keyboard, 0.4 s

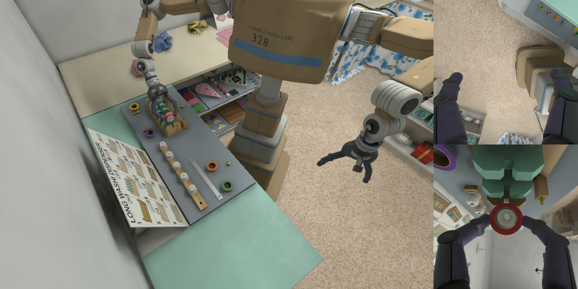R -220 756 742, 39 71 -59, 83 0 56, 41, tips 0 -29 145, 0 29 146. L 428 666 395, 0 100 0, -90 0 44, 126, tips 0 75 146, 0 -74 147. Base. Camera 1675, 0 80 61, 100 0 0

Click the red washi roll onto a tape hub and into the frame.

R> a1 f11 w1 e1 x15
